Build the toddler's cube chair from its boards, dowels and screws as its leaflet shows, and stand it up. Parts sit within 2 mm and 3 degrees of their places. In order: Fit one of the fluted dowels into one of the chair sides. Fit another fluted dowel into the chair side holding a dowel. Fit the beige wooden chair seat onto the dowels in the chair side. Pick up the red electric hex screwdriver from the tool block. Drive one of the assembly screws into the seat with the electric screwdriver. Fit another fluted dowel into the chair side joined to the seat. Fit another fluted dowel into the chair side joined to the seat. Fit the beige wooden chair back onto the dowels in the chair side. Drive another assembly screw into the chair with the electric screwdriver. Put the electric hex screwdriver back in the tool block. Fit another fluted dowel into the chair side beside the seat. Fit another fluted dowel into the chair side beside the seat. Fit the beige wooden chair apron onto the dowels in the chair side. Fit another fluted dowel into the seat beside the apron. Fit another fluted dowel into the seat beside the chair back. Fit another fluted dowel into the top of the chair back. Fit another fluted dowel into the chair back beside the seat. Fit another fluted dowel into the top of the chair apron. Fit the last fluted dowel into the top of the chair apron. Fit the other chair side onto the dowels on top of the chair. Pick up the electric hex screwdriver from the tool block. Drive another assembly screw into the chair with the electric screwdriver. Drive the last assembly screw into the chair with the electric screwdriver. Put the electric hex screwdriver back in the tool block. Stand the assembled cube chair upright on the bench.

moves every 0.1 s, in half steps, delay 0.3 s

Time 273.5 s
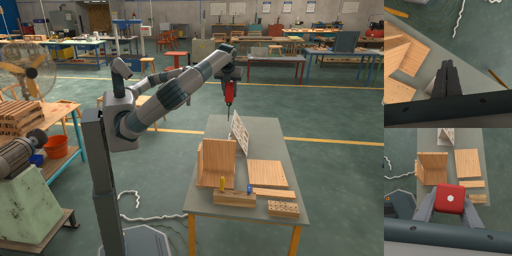C526 R551618580516587547595500468042e480586485 L492694741501600500446500584000e414652763

B528521517
B520514512
B511507507
hold
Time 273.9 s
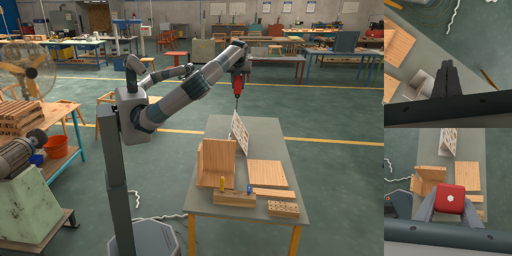C526 R565618610512587548597500475042e502586511 L494695765501600500440501580000e414652783

hold
hold
hold
hold
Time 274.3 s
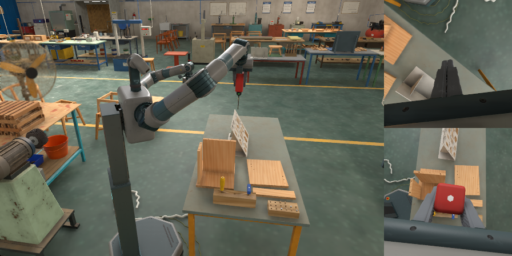C526 R567618616512587549597500477042e508586518 L494694770501600500439501579000e414652789

hold
hold
hold
hold
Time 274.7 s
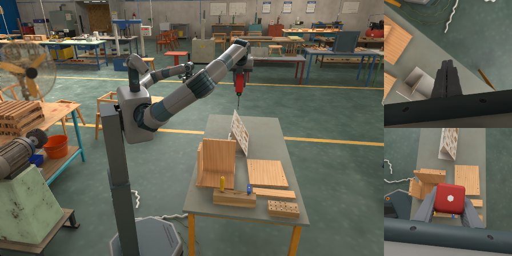C526 R568618615512587549597500477042e509586519 L494694770501600500439500579000e414652789

hold
hold
hold
R505508496500502500500
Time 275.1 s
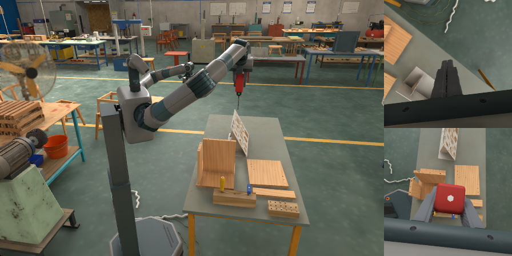C526 R567618615512587549597500477042e509586519 L494694770501600500439501579000e414652789

R510520489500504500500
R523546478500508500500
R534568468500510500500
R547590461500514500500
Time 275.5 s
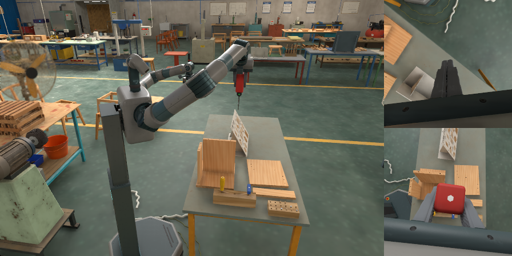C526 R568619615512587549597500476042e509586519 L494694770501600500439501579000e414652789

R555604459500516500500
R559610456500516500500
R557612455500516500500
R557610455500516500500e518544482
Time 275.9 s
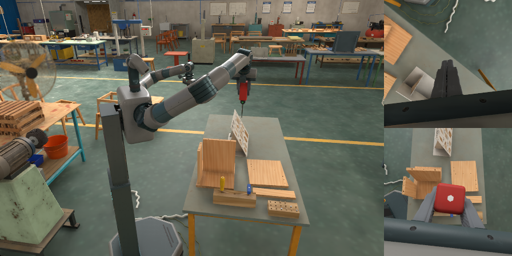C526 R574632610515587548595500470042e510591515 L494694770501600500439501579000e414652789

R555610454500518500500
R557608455499518497500e523552487
R557610455498518499500e527566487
R559612456500516500500e529564492
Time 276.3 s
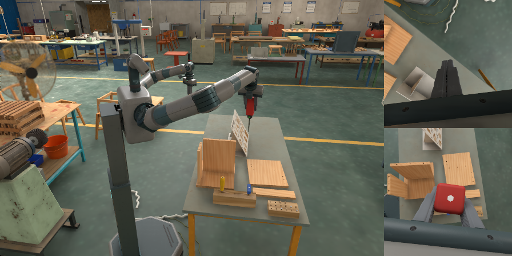C526 R585651603519587546592501461042e513600510 L494694770501600500439500579000e414652789

R559612456500516500500e529568492
R559610456501516498500e528566494
R556608457501518498500
R555608454500518500500
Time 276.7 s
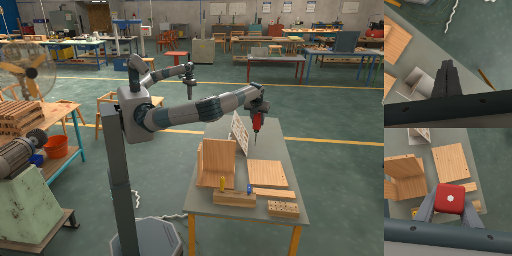C526 R596671596523587544588501452042e517610507 L494694770501600500439500579000e414652789

R557608455498518499500
R557610455498518499500
R558610458498518499500
R557610455500518500500
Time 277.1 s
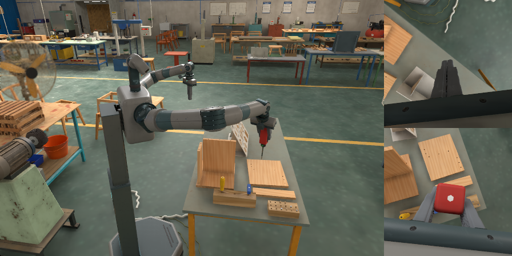C526 R606691588528587541582501443042e521621506 L494694770501600500439500579000e414652789

R557610455501516498500
R557610455499516497500
R556608457499518497500
R558608458498518499500
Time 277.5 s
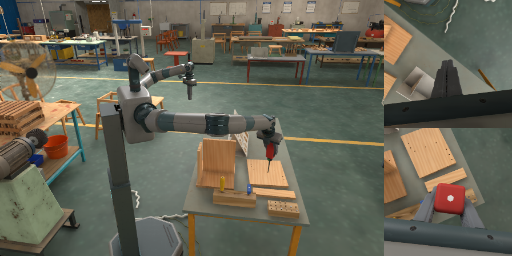C526 R616710581531587538576501435042e525629509 L494694770501600500439500579000e414652789

R558608458500518500500
R558608458498516499500
R558608458499518497500
R551602463499516497500
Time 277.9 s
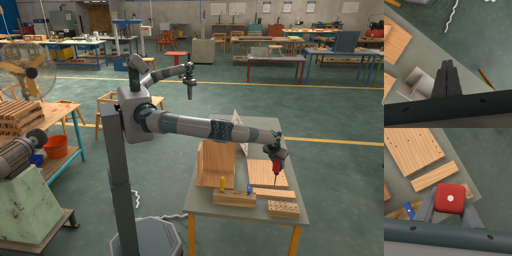C526 R627730573535587534570500428042e530639513 L494694770501600500439500579000e414652789

R541592469501514498500
R524572481
R511550492
R503524499
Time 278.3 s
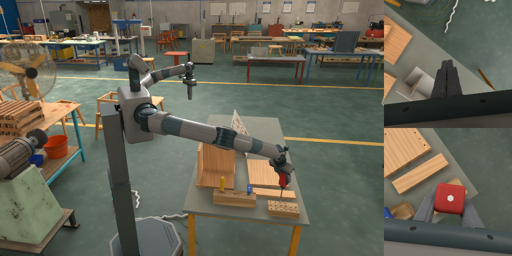C526 R636749566538587531562500422042e536652521 L494694770501600500439500579000e414652789

hold
R496496503
hold
hold
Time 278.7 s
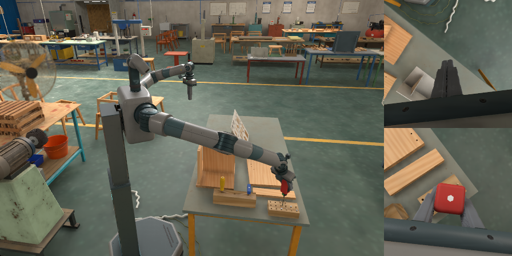C526 R639758564539587530560500420042e538661525 L494694770501600500439500579000e414652789

hold
hold
hold
R498494499
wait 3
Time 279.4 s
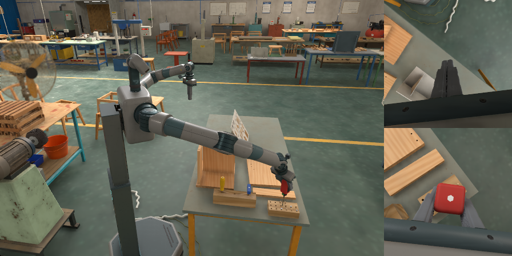C526 R639758565539587530560500420042e538661526 L494694770501600500439500579000e414652789

R493500501
R493504501
R491510500
R494514499
R496514500
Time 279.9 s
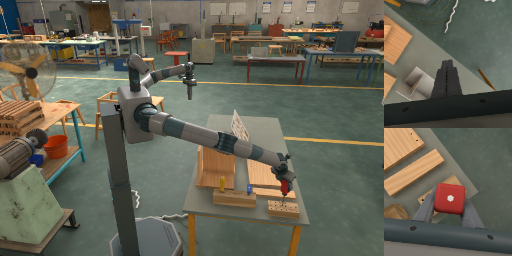C526 R639759565539587530560500420042e538661526 L494694770501600500439500579000e414652789

R497512501
R497510501
R496510500
R496510500
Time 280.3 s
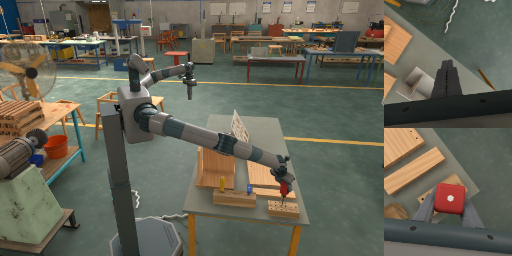C526 R639762565539587530561500420042e538663526 L494694770501600500439500579000e414652789

R496514500
hold
hold
hold
